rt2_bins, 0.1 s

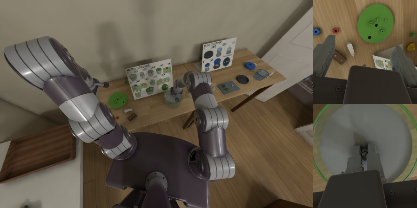R 577 -34 105, 25 8 -96, 30 -95 0, 12. L 332 475 318, 23 24 -94, 96 8 25, 94. Base. Camera 8 16 871, 50 10 -86, 20 -98 0

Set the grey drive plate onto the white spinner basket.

0 128 128 128 128 128 128 255 128 128 128 128 128 128 0 128 128 128
